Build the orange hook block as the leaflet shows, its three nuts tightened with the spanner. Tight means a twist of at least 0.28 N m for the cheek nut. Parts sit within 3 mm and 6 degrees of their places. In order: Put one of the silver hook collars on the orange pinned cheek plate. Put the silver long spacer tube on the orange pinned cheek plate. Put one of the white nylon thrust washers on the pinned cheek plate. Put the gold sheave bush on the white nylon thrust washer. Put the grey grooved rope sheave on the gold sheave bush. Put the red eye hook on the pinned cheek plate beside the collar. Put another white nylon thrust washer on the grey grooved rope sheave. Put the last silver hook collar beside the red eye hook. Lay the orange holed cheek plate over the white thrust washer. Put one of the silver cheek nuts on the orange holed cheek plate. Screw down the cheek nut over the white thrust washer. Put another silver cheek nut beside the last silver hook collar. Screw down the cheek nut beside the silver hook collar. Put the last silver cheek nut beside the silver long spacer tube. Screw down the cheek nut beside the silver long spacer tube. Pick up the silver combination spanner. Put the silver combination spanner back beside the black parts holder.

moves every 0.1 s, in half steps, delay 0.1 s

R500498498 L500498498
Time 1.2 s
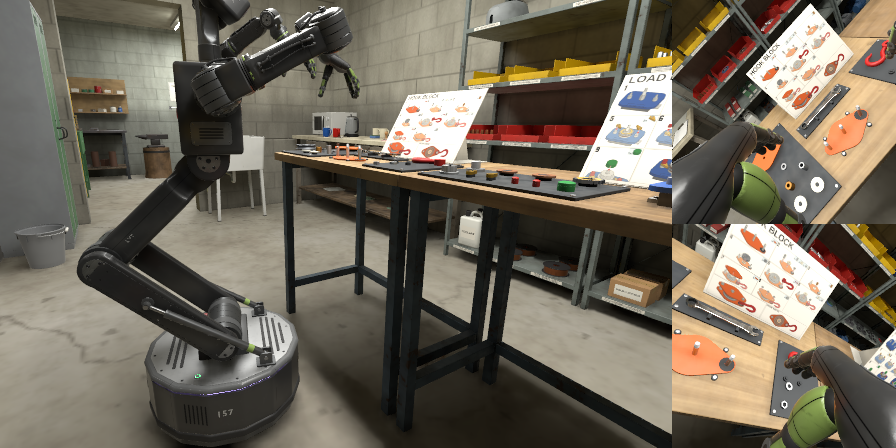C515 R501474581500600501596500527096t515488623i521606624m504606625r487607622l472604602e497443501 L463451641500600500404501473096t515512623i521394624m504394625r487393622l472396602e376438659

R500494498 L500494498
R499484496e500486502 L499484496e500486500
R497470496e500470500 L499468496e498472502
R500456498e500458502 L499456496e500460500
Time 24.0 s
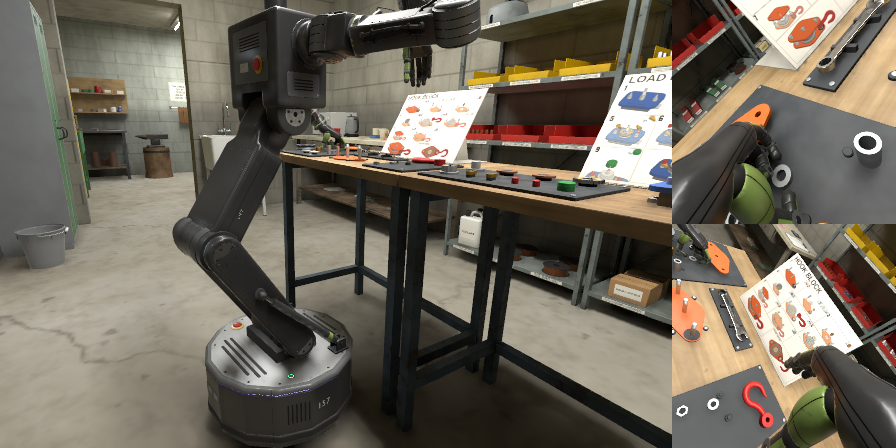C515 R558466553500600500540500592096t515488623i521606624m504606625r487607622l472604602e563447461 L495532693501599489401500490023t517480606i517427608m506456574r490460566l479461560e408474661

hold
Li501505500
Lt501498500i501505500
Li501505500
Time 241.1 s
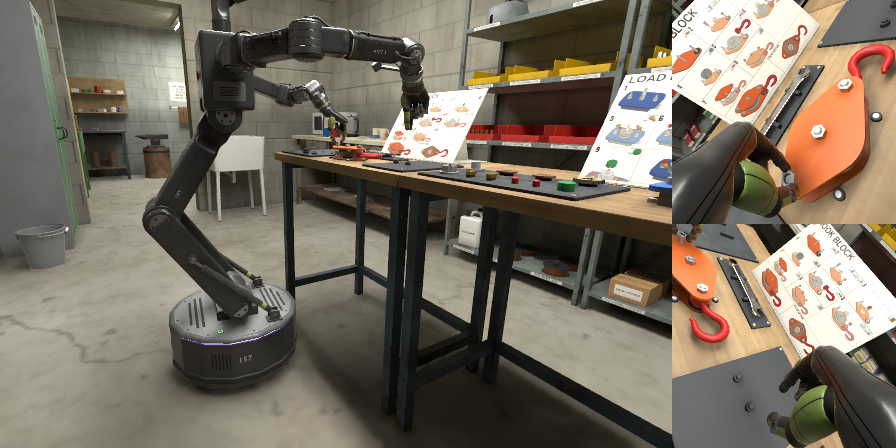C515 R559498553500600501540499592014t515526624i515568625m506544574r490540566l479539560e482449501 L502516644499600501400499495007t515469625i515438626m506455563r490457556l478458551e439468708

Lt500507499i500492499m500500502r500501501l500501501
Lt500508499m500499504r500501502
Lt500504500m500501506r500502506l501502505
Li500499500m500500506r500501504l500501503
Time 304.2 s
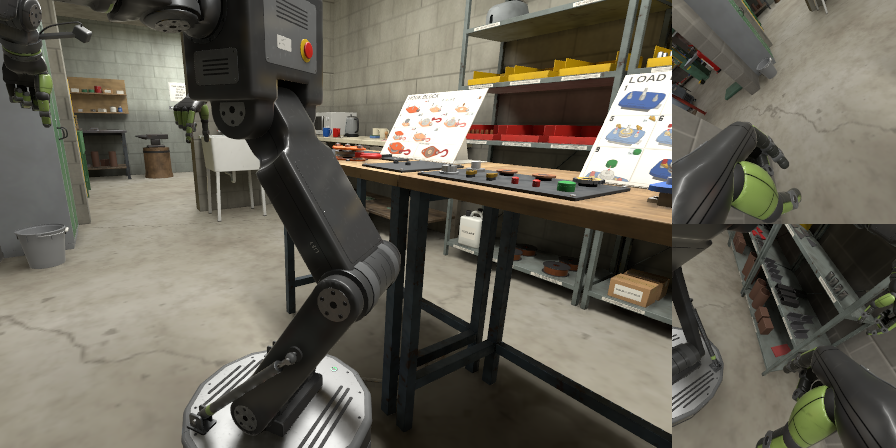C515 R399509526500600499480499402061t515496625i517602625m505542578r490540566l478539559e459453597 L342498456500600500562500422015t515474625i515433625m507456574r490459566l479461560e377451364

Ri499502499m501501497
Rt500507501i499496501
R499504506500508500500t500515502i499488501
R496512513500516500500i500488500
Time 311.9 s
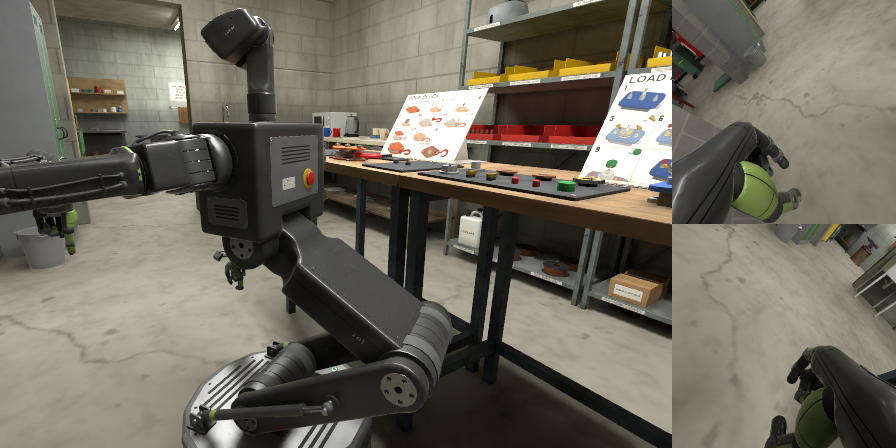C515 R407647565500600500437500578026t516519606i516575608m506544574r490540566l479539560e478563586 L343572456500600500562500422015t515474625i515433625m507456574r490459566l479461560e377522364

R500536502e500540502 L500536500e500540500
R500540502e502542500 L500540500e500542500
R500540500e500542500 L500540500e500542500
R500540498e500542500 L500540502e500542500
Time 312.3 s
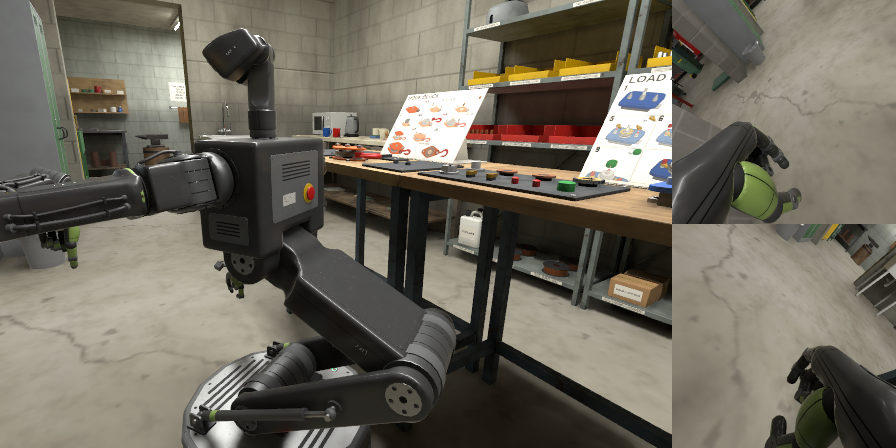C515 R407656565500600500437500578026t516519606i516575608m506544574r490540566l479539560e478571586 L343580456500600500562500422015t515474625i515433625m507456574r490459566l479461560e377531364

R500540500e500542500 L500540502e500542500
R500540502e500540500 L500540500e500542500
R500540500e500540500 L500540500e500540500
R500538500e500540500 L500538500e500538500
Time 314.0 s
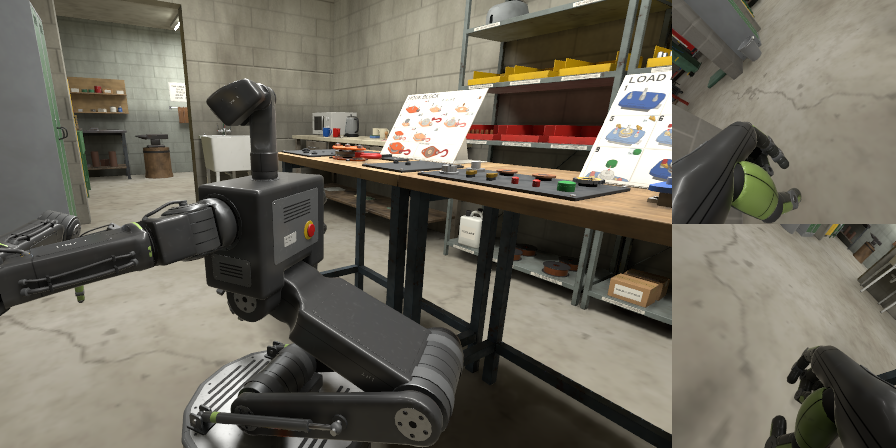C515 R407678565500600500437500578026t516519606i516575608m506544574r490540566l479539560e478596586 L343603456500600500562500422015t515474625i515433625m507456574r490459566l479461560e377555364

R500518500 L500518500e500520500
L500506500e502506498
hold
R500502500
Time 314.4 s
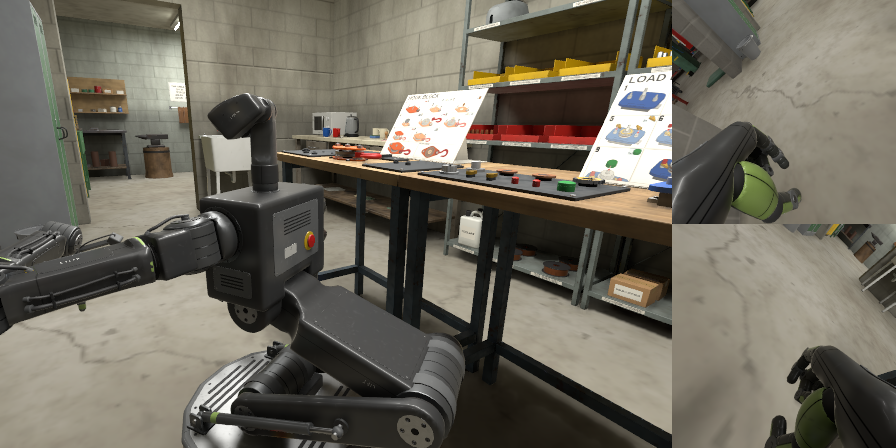C515 R407683565500600500437500578026t516519606i516575608m506544574r490540566l479539560e478600587 L343607456500600501562501422015t515474625i515433625m507456574r490459566l479461560e377560364

hold
hold
R498500500
R494500499498500502500
R485500496497502507500
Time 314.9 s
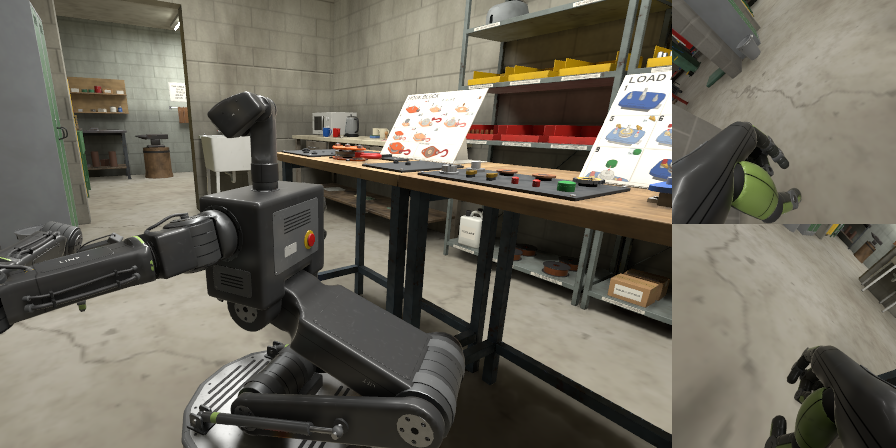C515 R407683565500600500437500578026t516519606i516575608m506544574r490540566l479539560e478600587 L343607456500600500562500422015t515474625i515433625m507456574r490459566l479461560e377560364

R475500494497502508500e501516490
R465498493496502511500e502524486
R461498494494504515500e503526481
R454498493492506517500e503528477
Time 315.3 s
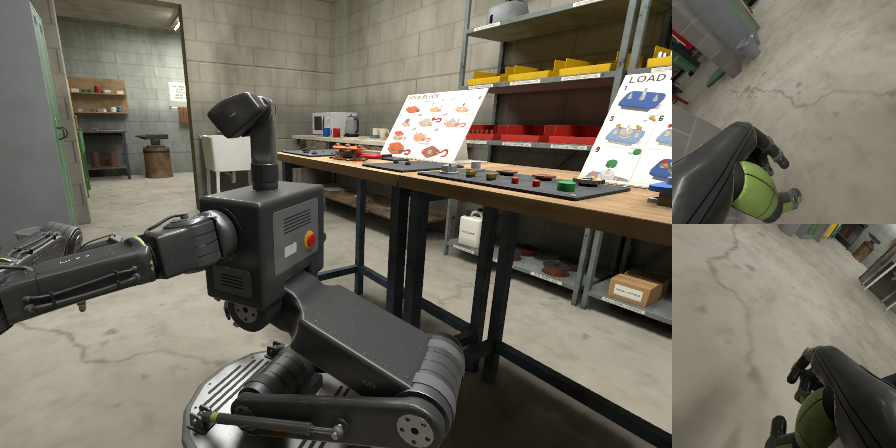C515 R401683564494600498438498578026t516519606i516575608m506544574r490540566l479539560e478603585 L343607456500600501562500422015t515474625i515433625m507456574r490459566l479461560e377560364

R449498495493508519500e504534471
R447500498491510522500e507538467
R450502503491512524500e511540462
R457504512491514524500e514542458
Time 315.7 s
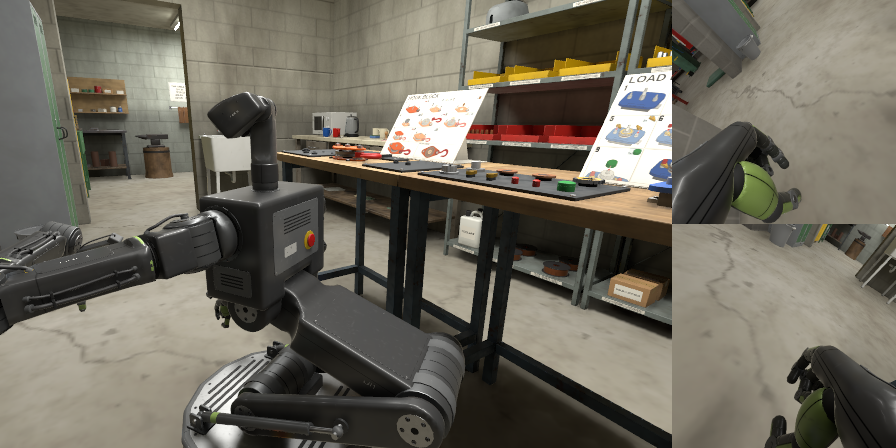C515 R390683562480598492443495582026t516519606i516575608m506544574r490540566l479539560e479610579 L343607456500600501562500422015t515474625i515433625m507456574r490459566l479461560e377560364

R465508521491516522500e519544453
R476514530491520520500e522544446
R491522538490524518500e526542442
R511532547492526515500e531540437
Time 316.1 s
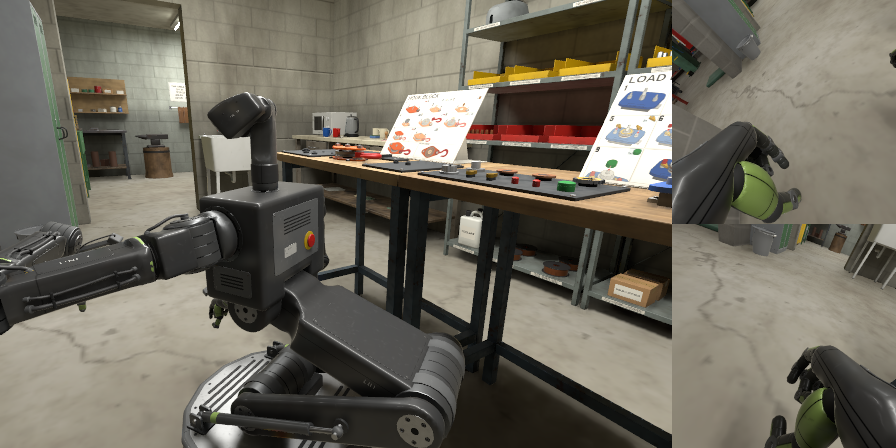C515 R382684566464593489454493589026t516519606i516575608m506544574r490540566l479539560e482619569 L343607456500600501562500422015t515474625i515433625m507456574r490459566l479461560e377560364

R533544556494528513500e536536432
R555554561497528508500e540532427
R580562563501528504500e542528425
R604570561504528497500e543524423
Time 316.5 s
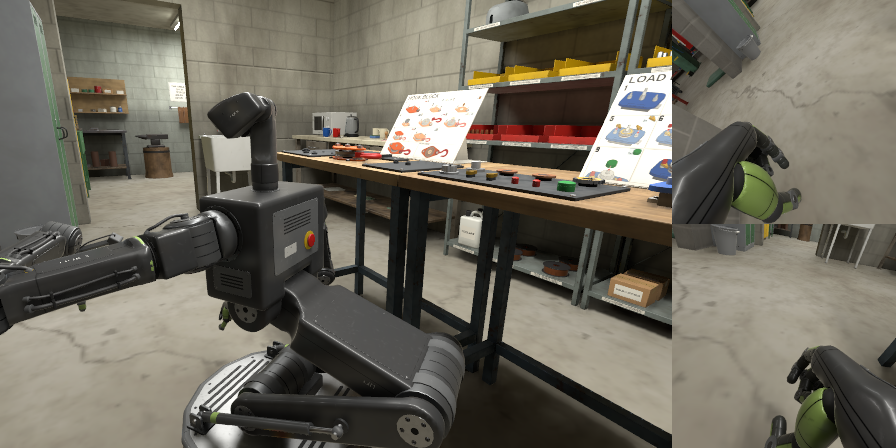C515 R387693578454588492473494596026t516519606i516575608m506544574r490540566l479539560e489627555 L343607456500600501562500422015t515474625i515433625m507456574r490459566l479461560e377560364

R627578554503528492500e543518423
R648582543502526488500e543512425
R666582530504524483500e543506425
R678580516503520479500e542500427
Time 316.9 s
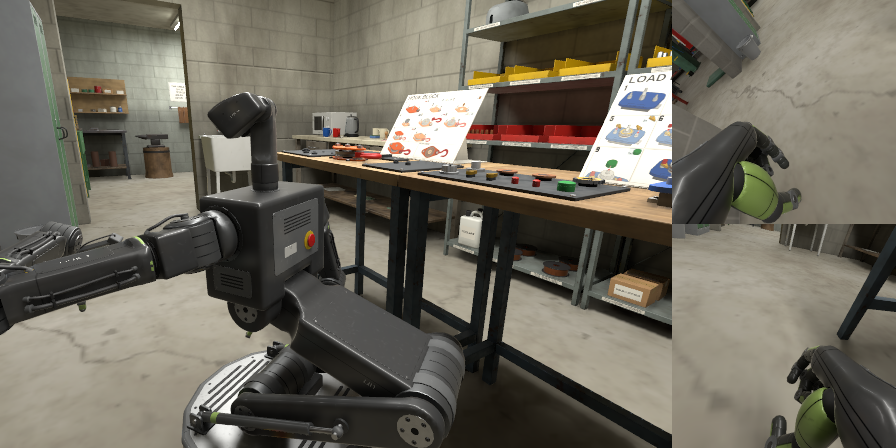C515 R414710589458591502492494600026t516519606i516575608m506544574r490540566l479539560e499631539 L343607456500600501562500422015t515474625i515433625m507456574r490459566l479461560e377560364

R686574501501518478500e540496429
R690564486498516476500e539492434
R686554473496514474500e535488438
R678546462494512475500e530486443
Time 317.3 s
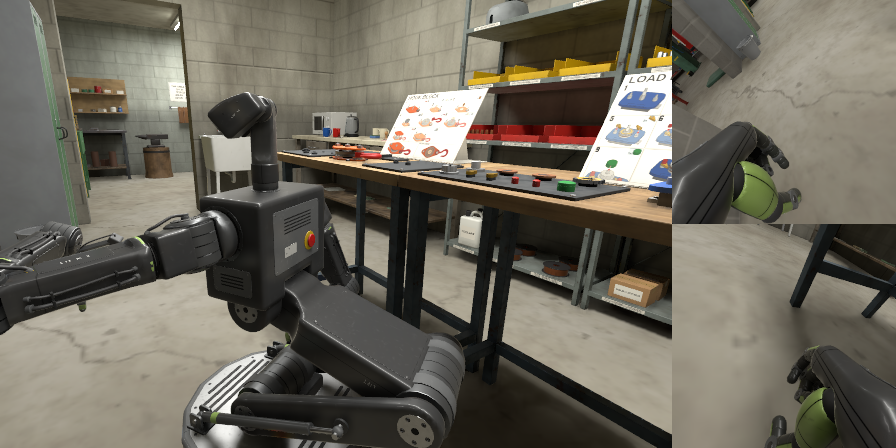C515 R454726590473596507505494600026t516519606i516575608m506544574r490540566l479539560e508630525 L343607456500600501562501422015t515474625i515433625m507456574r490459566l479461560e377560364

R663536456495510477500
R649526452495510479500
R629516455493508481500
R605510460494506485500e516488469
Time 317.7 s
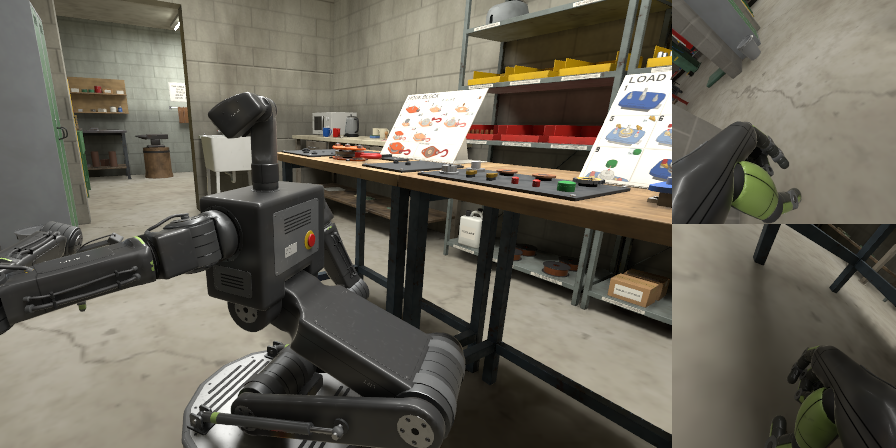C515 R491734581490599504512497599026t516519606i516575608m506544574r490540566l479539560e515627514 L343607456500600501562501422015t515474625i515433625m507456574r490459566l479461560e377560364

R582506466494504489500
R555504474497504492500
R530502487499502494500
R509500495
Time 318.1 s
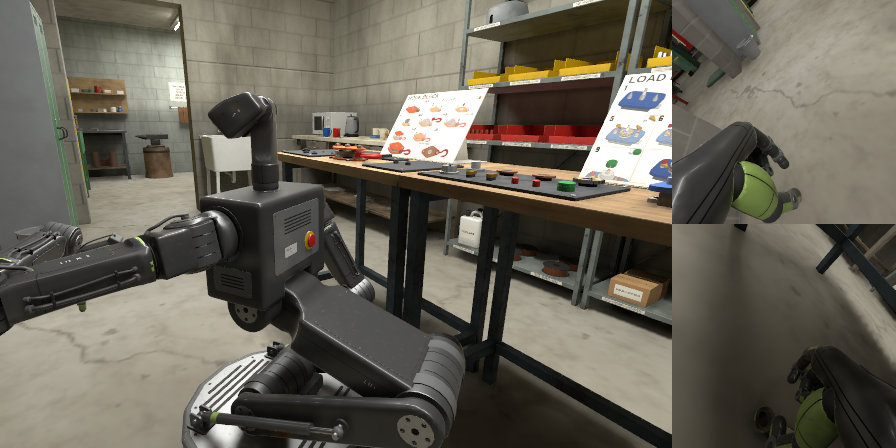C515 R509736573499600501515500599026t516519606i516575608m506544574r490540566l479539560e518624509 L343607456500600501562500422015t515474625i515433625m507456574r490459566l479461560e377560364

hold
hold
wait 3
R498500502
hold
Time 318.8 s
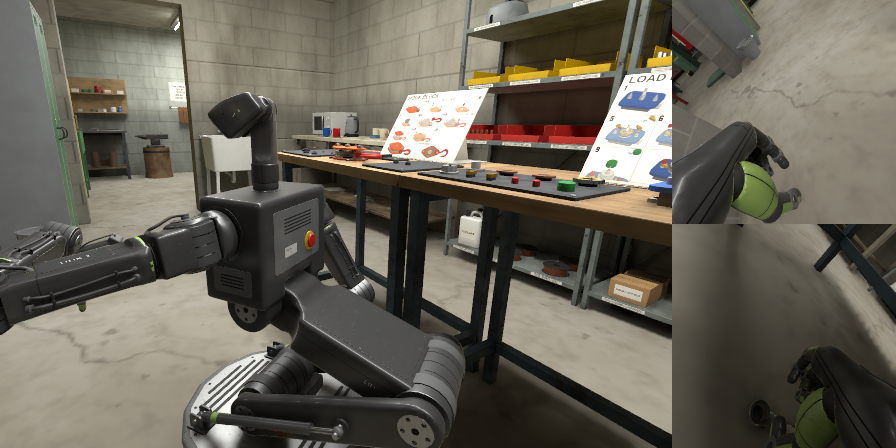C515 R511736573500600500515500599026t516519606i516575608m506544574r490540566l479539560e517624508 L343607456500600501562501422015t515474625i515433625m507456574r490459566l479461560e377560364

R498500500
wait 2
R500500500
R498504498
R495506495
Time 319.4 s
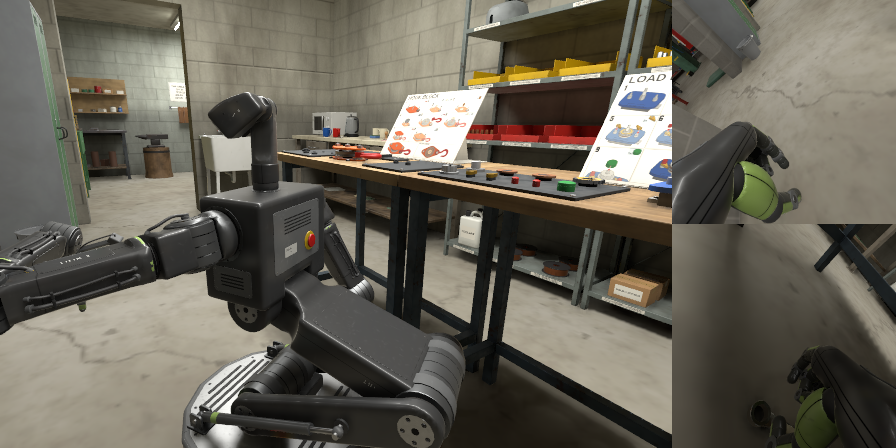C515 R510737573500600500515500599026t516519606i516575608m506544574r490540566l479539560e517625509 L343607456500600501562501422015t515474625i515433625m507456574r490459566l479461560e377560364

R495506493
R495508493
R495508493498502500500
R495508493e499502504
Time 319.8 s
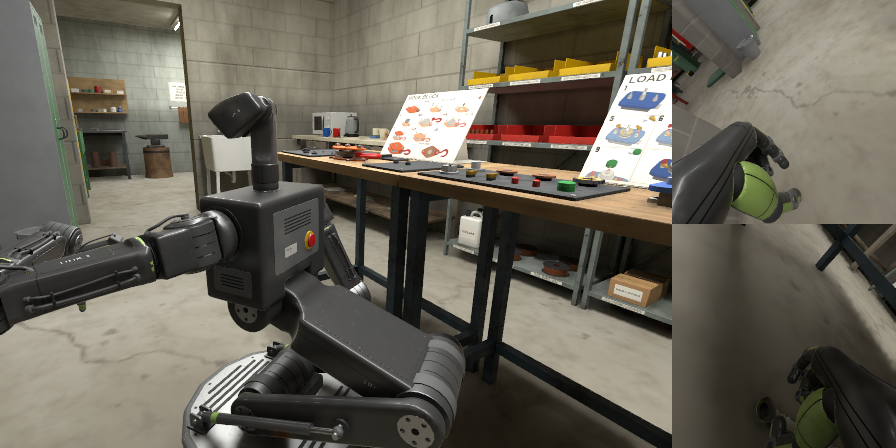C515 R509738571500600500515500599026t516519606i516575608m506544574r490540566l479539560e515626508 L343607456500600501562501422015t515474625i515433625m507456574r490459566l479461560e377560364

R495508495e499502506
R495508495e495504505
R495508495e494504503
R495508495e495504505
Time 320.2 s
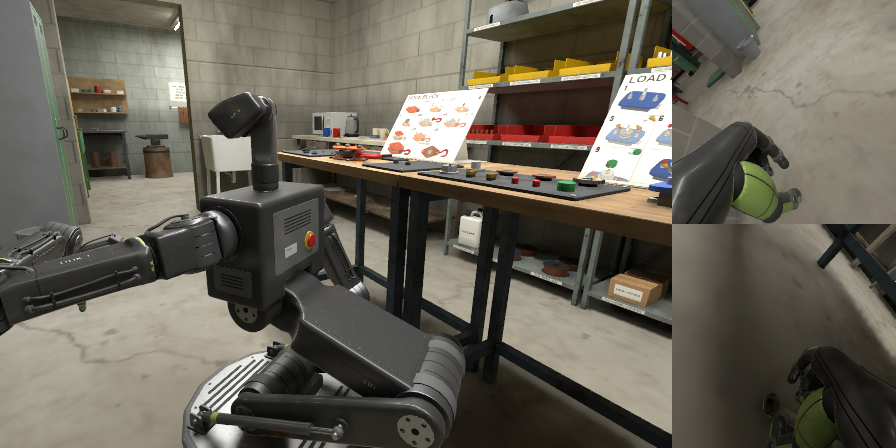C515 R508740570500600500516500599026t516519606i516575608m506544574r490540566l479539560e514626509 L343607456500600501562501422015t515474625i515433625m507456574r490459566l479461560e377560364

R497510496e495504509
R498510498e496504513
R500512498e496504515
R500512500e496504517
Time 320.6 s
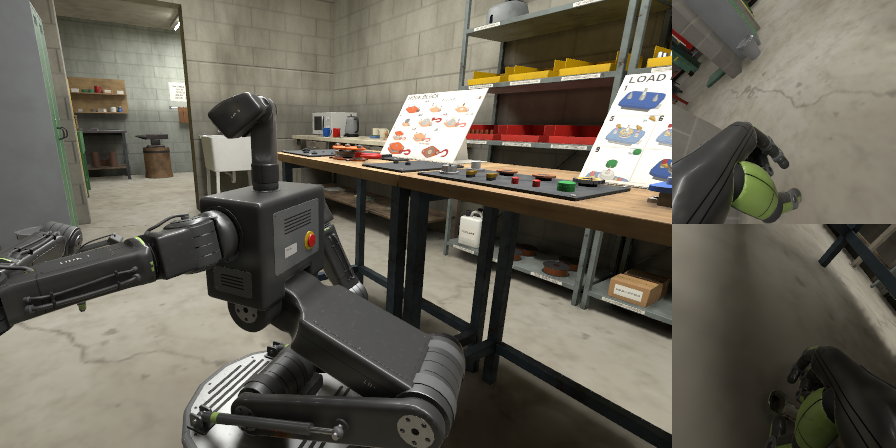C515 R508742569500600500516500599026t516519606i516575608m506544574r490540566l479539560e513627510 L343607456500600501562501422015t515474625i515433625m507456574r490459566l479461560e377560364

R500512502e496504517
R500512500e494504517
R500512498e494504517
R500510500e492504517
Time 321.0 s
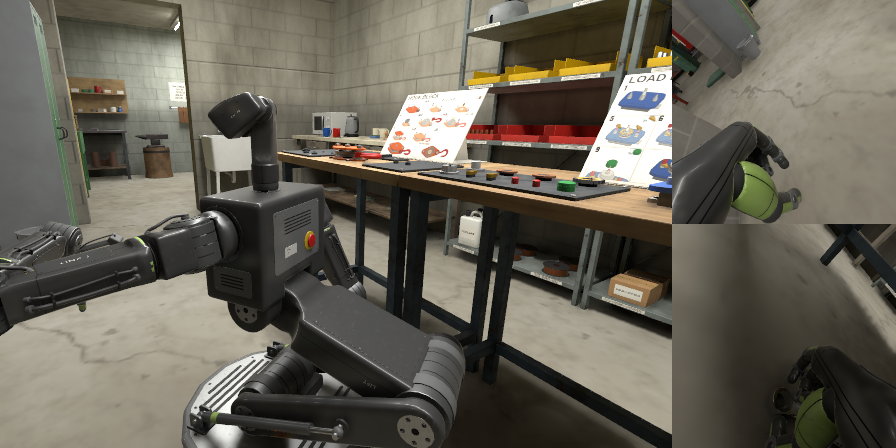C515 R508745569500600500516500599026t516519606i516575608m506544574r490540566l479539560e512628514 L343607456500600501562500422015t515474625i515433625m507456574r490459566l479461560e377561364

R500510500e492504517
R500512498498502500500
R500512500
R500512502
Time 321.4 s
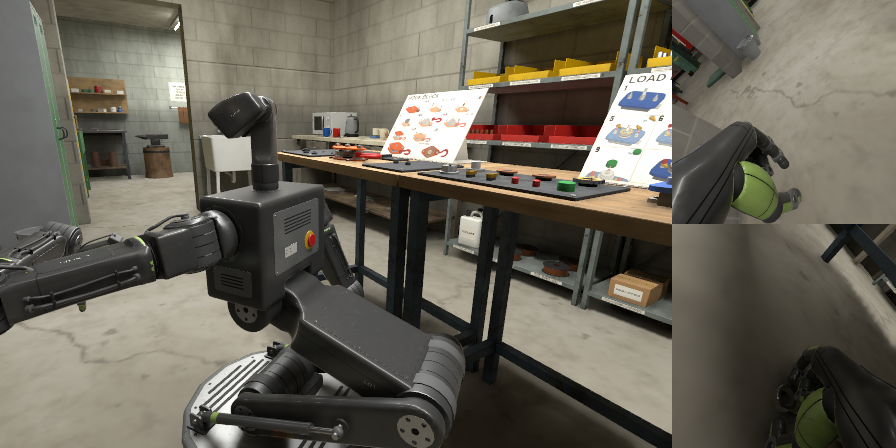C515 R508747569500600500517500599026t516519606i516575608m506544574r490540566l479539560e510629518 L343607456500600501562501422015t515474625i515433625m507456574r490459566l479461560e377560364

R500512498
R500512498
R500510500
R500498498
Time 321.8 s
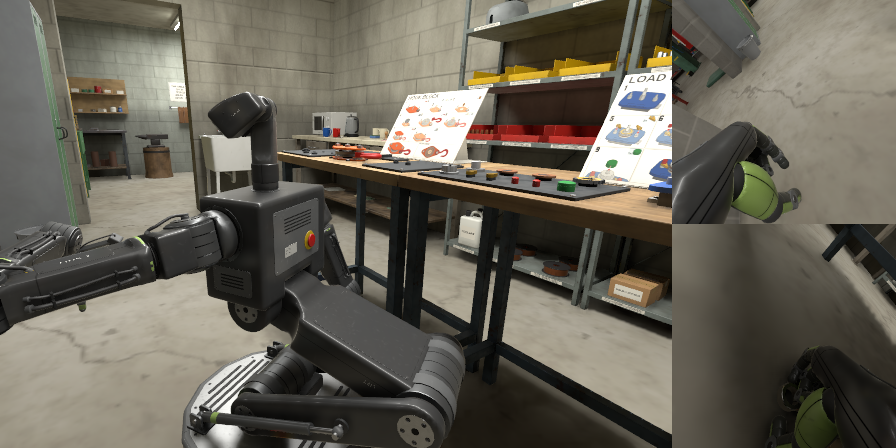C515 R508750569500600500517500599025t516519606i516575606m506544574r490540566l479539560e508630522 L343607456500600501562501422015t515474625i515433625m507456574r490459566l479461560e377560364

Rt500499501
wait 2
Ri500501501
hold
R500498502
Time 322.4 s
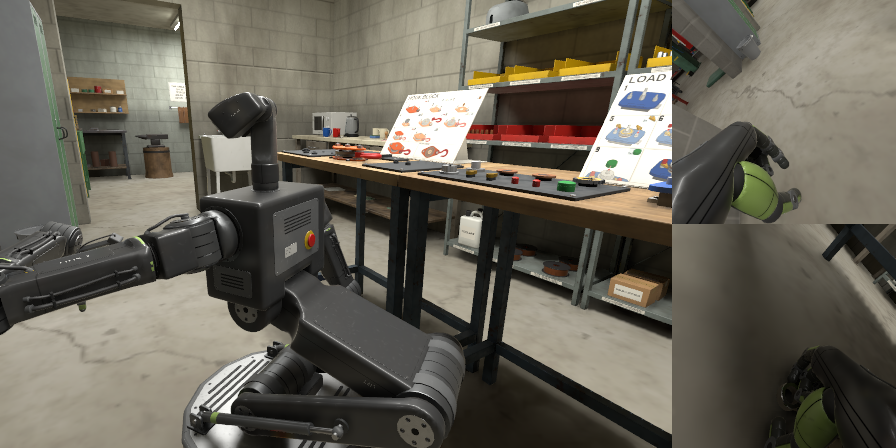C515 R508749569500600500517500599026t516518607i516575607m506544574r490540566l479539560e508630521 L343607456500600501562500422015t515474625i515433625m507456574r490459566l479461560e377560364

R505498505
R507498507i499501501
R505498505
hold
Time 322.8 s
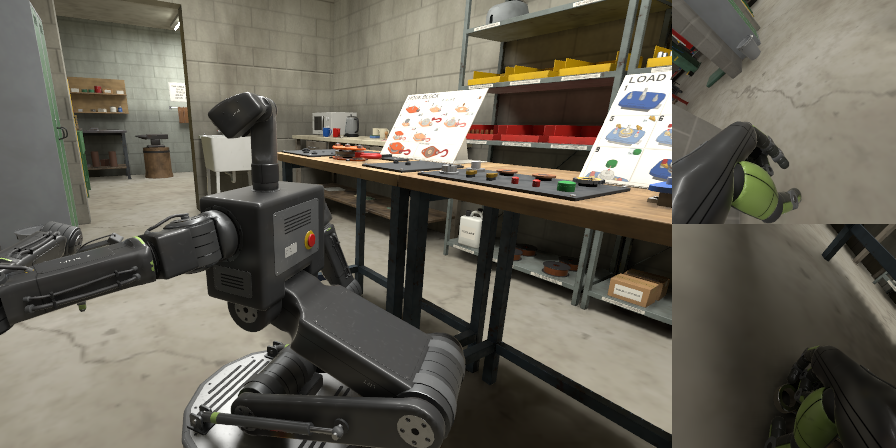C515 R509749570500600500517500599027t516518607i516576608m506544574r490540566l479539560e508630522 L343607456500600501562501422015t515474625i515433625m507456574r490459566l479461560e377560364

hold
Rt501505500i501495500
Ri501494499
Ri501494499
Ri501494499
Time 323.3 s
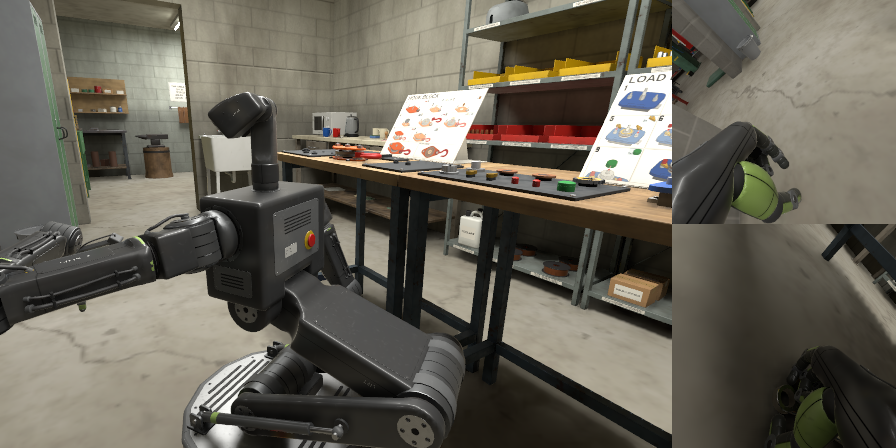C515 R509749570500600500517500599022t517521607i517572608m506544574r490540566l479539560e509630522 L343607456500600501562500422015t515474625i515433625m507456574r490459566l479461560e377560364

hold
Rt500501499i501495500
Rt499496499i500495500
Rt499496500
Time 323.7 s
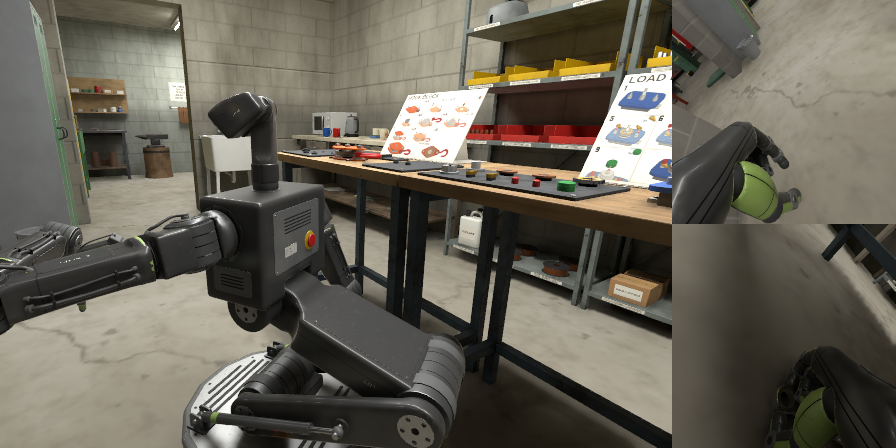C515 R509749570500600500517500599017t517523607i518566607m506544574r490540566l479539560e509630522 L343607456500600501562500422015t515474625i515433625m507456574r490459566l479461560e377560364

Ri500495500
Ri501495500
Rt500499500i501495500
Ri501495500
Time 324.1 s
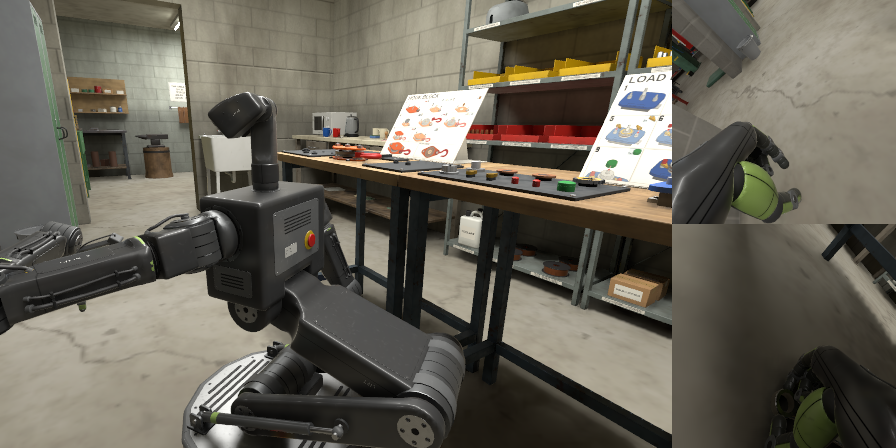C515 R509749570500600500517500599018t516519607i518561608m506544574r490540566l479539560e509630522 L343607456500600501562500422015t515474625i515433625m507456574r490459566l479461560e377560364

Rt500502499i500499499l500500499
Rt500506499i500497498m500500498r500500497l500500498
Rt501509498i501496496m500500497l501500497
Rt500507499i501494497m500500497r500500497
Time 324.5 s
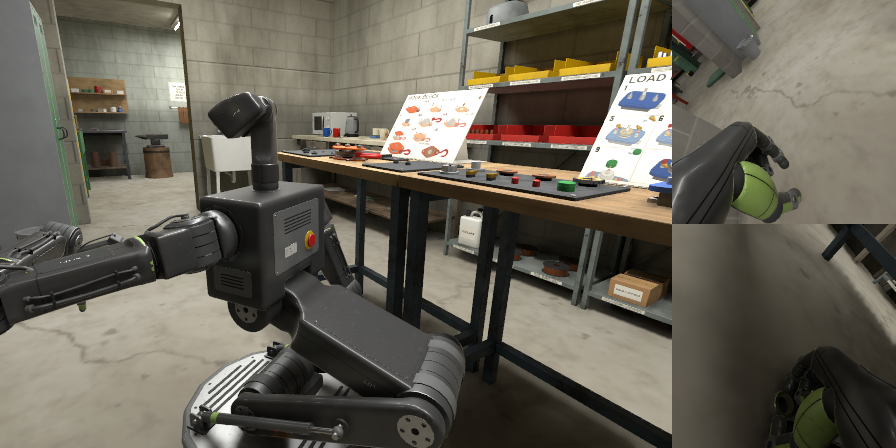C515 R509749570500600500517500599016t516520606i518559608m506544574r490540566l479539559e509630522 L343607456500600501562500422015t515474625i515433625m507456574r490459566l479461560e377560364

Rt500504498i501493496m500500497r500500497l501501497
Rm500500497r500500497
Rm500500497r500500497l500500498
Rm500500497r500500497l500500498
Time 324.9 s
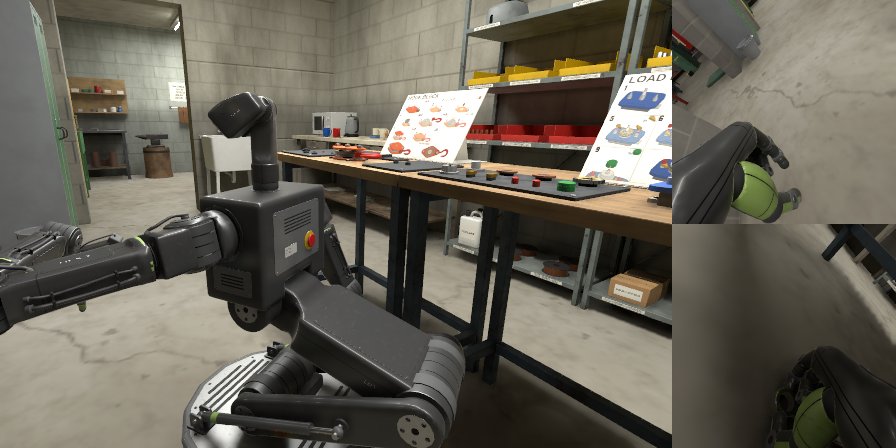C515 R509749570500600500517500599014t517523607i518562608m506544569r490540561l479540555e509630522 L343607456500600501562501422015t515474625i515433625m507456574r490459566l479461560e377560364

hold
Rm500500497r500501497l500501498
hold
R502500500m500500497l500501498
hold
Rm500501498r499501499l500501499
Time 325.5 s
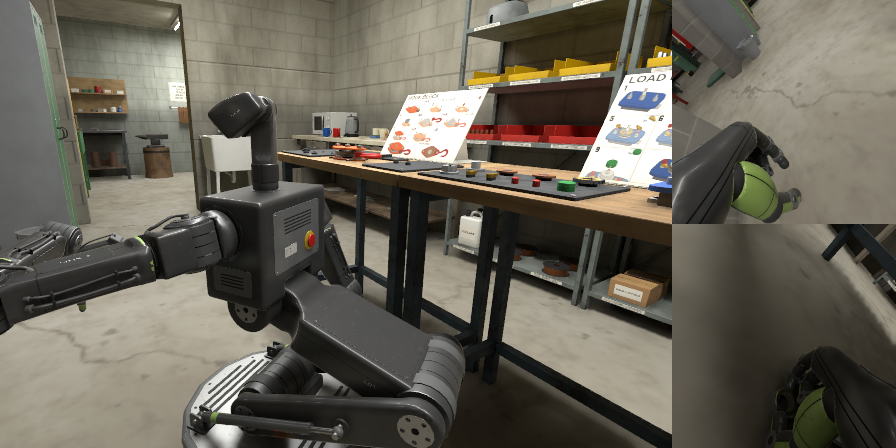C515 R509749570500600500516500599014t517523607i518561608m506544564r490541557l479541552e509630522 L343607456500600501562501422015t515474625i515433625m507456574r490459566l479461560e377560364

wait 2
R500498498r500502499
R500494500
R491494505
R477498509502502498500
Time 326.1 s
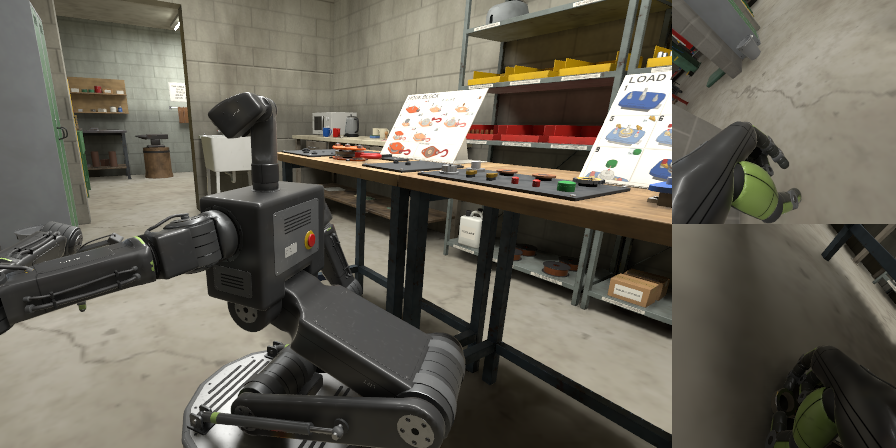C515 R509748570500600500517500599015t517523607i518561608m506545563r490543556l478542551e509629521 L343607456500600501562500422015t515474625i515433625m507456574r490459566l479461560e377560364

R462500516502504498500
R453500521500506500500
R447498522500506500500
R445498524500506500500
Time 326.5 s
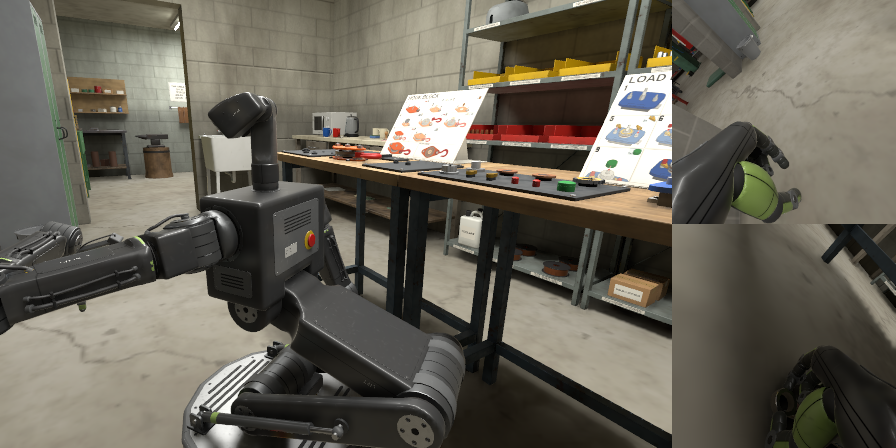C515 R502748573500600500519500598015t517523607i518561608m506545563r490543556l478542551e505631520 L343607456500600501562500422015t515474625i515433625m507456574r490459566l479461560e377560364

R447500522
R449500522500504500500
R456500519
R468500513500504498500
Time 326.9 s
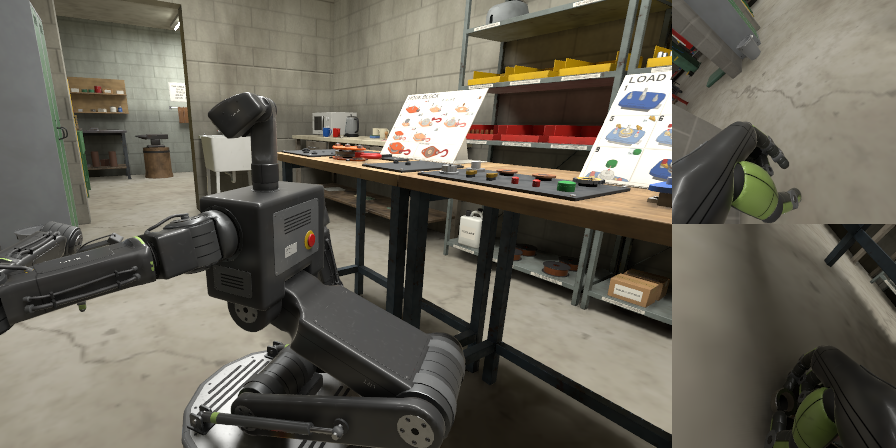C515 R490748578500600500523500597015t517523607i518561608m506545563r490543556l478542551e497634520 L343607456500600501562500422015t515474625i515433625m507456574r490459566l479461560e377560364

R483502507t498503498
hold
R500502502
hold
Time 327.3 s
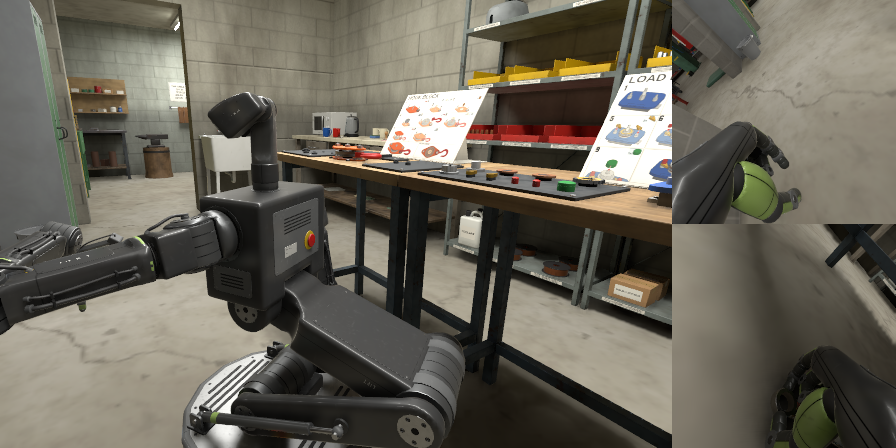C515 R486749579501600500524500597015t517523607i518561608m506545563r490543556l478542551e493634521 L343607456500600501562500422015t515474625i515433625m507456574r490459566l479461560e377560364

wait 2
Rt499501499i501496498
Rt500500501i500499500
Rt500498500i500502500
Rt499495500i499504500
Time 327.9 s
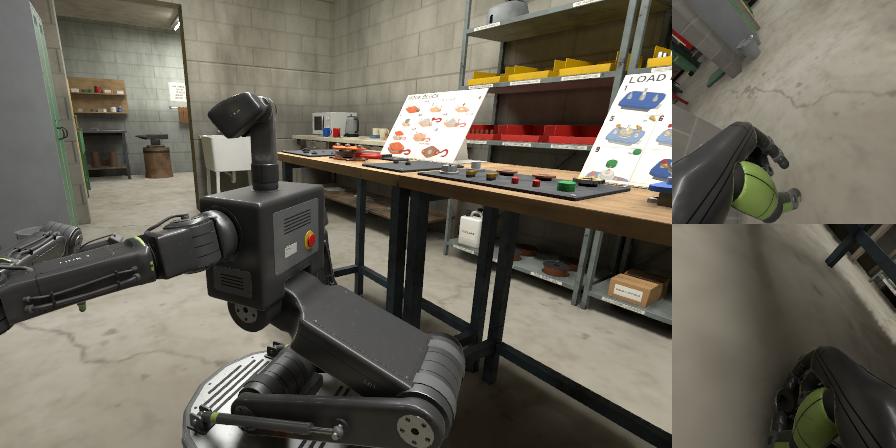C515 R486749580501600500524500597015t517523607i518562608m506545563r490543556l478542551e493634522 L343607456500600501562501422015t515474625i515433625m507456574r490459566l479461560e377560364

Rt497490502i498516499m500499503r500499502l500499501
Rt498491503m500500506r500500504l500498504
Rt500498499i499510499m500500506r500499504l500499503
Rt500502498i500502500m500500506r500497504l501499506
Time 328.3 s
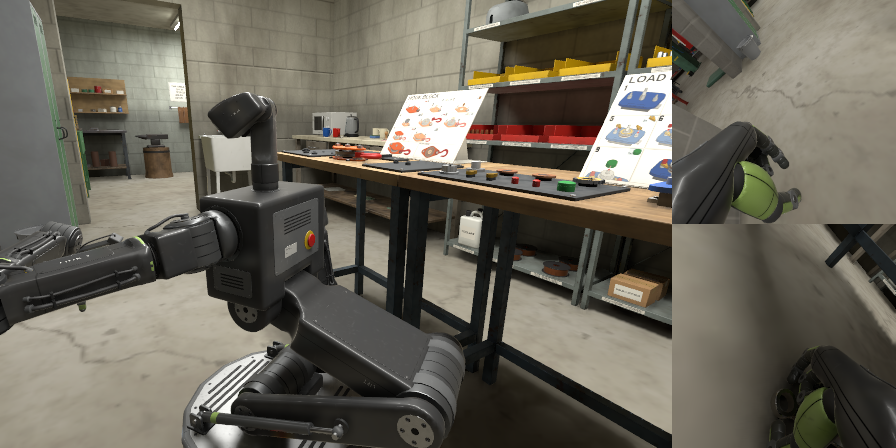C515 R486749580501600500524500597030t515515609i516576608m506544567r490543559l478540554e493634522 L343607456500600501562501422015t515474625i515433625m507456574r490459566l479461560e377560364

R500496498m500499505r500497504
R500482500t501502499m500499504r500499504l501499504
R510470499502500500500m500500503r500501503
R521462495t501500500r500500502
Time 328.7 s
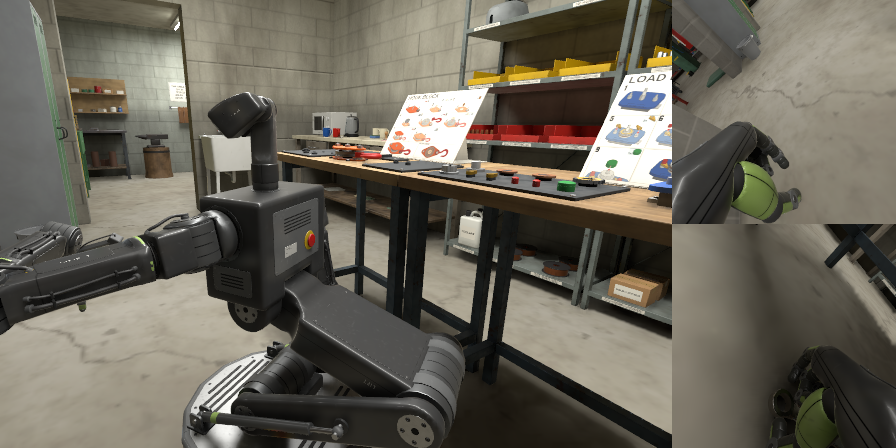C515 R486747579501600500524500597027t516517606i516577608m506543573r490540564l479539559e494634519 L343607456500600501562500422015t515474625i515433625m507456574r490459566l479461560e377560364

R543468488r500500502
R566484482500498502500
R581496476e544484485
R587500473e544484494
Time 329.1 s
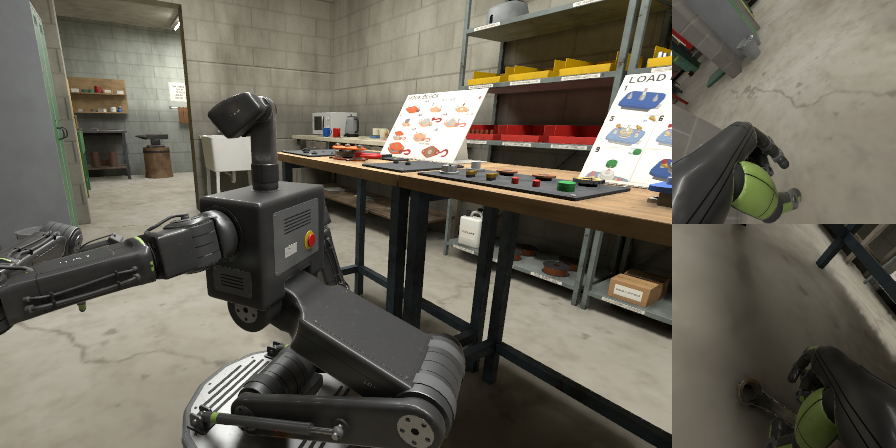C515 R497742576500600500524500597028t516517606i516577608m506544574r490540566l479539559e503631511 L343607456500600501562501422015t515474625i515433625m507456574r490459566l479461560e377560364

R575500477e541484502
R554500484e536486509
R531500491
R512500496498500500500
